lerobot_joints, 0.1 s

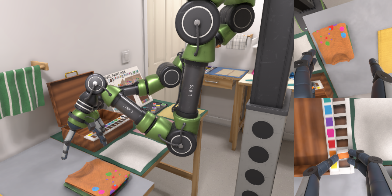R joints -42 46 38 -39 -64 -131, 620 152 90, 0 -24 -97, -100 1 0, 22, tips 0 -19 145, 12 21 147, -12 17 146. L joints 20 -1 127 -30 -97 -142, 417 401 193, 0 0 -100, 34 94 0, 126, tips 0 75 145, 12 -74 147, -12 -74 147. Torso joints 678. Base. Camera -167 873 640, 52 -78 -34, -84 -54 -2
{"right_j1.pos": -42.3, "right_j2.pos": 45.7, "right_j3.pos": 37.6, "right_j4.pos": -39.3, "right_j5.pos": -64.0, "right_j6.pos": -130.7, "right_grip.pos": 17, "right_thumb_x.pos": 0.0, "right_thumb_y.pos": -19.4, "right_thumb_z.pos": 144.7, "right_index_x.pos": 11.5, "right_index_y.pos": 21.2, "right_index_z.pos": 146.8, "right_middle_x.pos": -11.5, "right_middle_y.pos": 17.3, "right_middle_z.pos": 145.6, "left_j1.pos": 20.0, "left_j2.pos": -0.9, "left_j3.pos": 127.3, "left_j4.pos": -29.5, "left_j5.pos": -97.0, "left_j6.pos": -141.5, "left_grip.pos": 100, "left_thumb_x.pos": 0.0, "left_thumb_y.pos": 75.2, "left_thumb_z.pos": 145.4, "left_index_x.pos": 11.5, "left_index_y.pos": -74.1, "left_index_z.pos": 146.5, "left_middle_x.pos": -11.5, "left_middle_y.pos": -74.1, "left_middle_z.pos": 146.5, "t1.pos": 678.1, "forward.pos": 0.0, "left.pos": 0.0, "turn_left.pos": 0.0}

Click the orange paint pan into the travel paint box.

{"right_j1.pos": -40.2, "right_j2.pos": 40.2, "right_j3.pos": 48.6, "right_j4.pos": -33.2, "right_j5.pos": -63.9, "right_j6.pos": -133.3, "right_grip.pos": 4, "right_thumb_x.pos": 0.0, "right_thumb_y.pos": -8.3, "right_thumb_z.pos": 141.1, "right_index_x.pos": 11.5, "right_index_y.pos": 9.4, "right_index_z.pos": 142.9, "right_middle_x.pos": -11.5, "right_middle_y.pos": 12.8, "right_middle_z.pos": 144.5, "left_j1.pos": 19.9, "left_j2.pos": -0.9, "left_j3.pos": 127.4, "left_j4.pos": -29.6, "left_j5.pos": -97.0, "left_j6.pos": -141.5, "left_grip.pos": 100, "left_thumb_x.pos": 0.0, "left_thumb_y.pos": 75.2, "left_thumb_z.pos": 145.4, "left_index_x.pos": 11.5, "left_index_y.pos": -74.1, "left_index_z.pos": 146.5, "left_middle_x.pos": -11.5, "left_middle_y.pos": -74.1, "left_middle_z.pos": 146.5, "t1.pos": 678.0, "forward.pos": -0.1, "left.pos": 0.0, "turn_left.pos": 0.0}
